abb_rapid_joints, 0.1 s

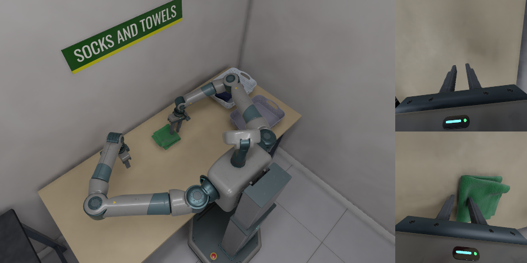R joints 96 26 -111 95 -81 57 71, 631 -54 21, 2 26 -97, 10 96 26, 42. L joints 98 59 -93 109 -85 93 -41, 563 353 141, 0 0 -100, 100 -2 0, 28. Torso joints 636. Base. Camera -237 527 1487, 42 -39 -82, -66 -75 1
T_ROB_R: MoveAbsJ [95.8,26.4,-111.1,95.2,-81.1,56.9,70.7], vmax, fine, tool0;
T_ROB_R: g_MoveTo 42.2;
T_ROB_L: MoveAbsJ [98.1,58.7,-92.9,108.7,-84.8,92.5,-41.0], vmax, fine, tool0;
T_ROB_L: g_MoveTo 28.5;
Set_torso [636.4];
Set_base [0.0,0.0,0.0];

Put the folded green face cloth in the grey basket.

T_ROB_R: MoveAbsJ [95.1,25.2,-111.0,94.1,-81.2,56.7,70.8], vmax, fine, tool0;
T_ROB_R: g_MoveTo 27.2;
T_ROB_L: MoveAbsJ [98.0,58.6,-92.9,108.6,-84.8,92.5,-41.0], vmax, fine, tool0;
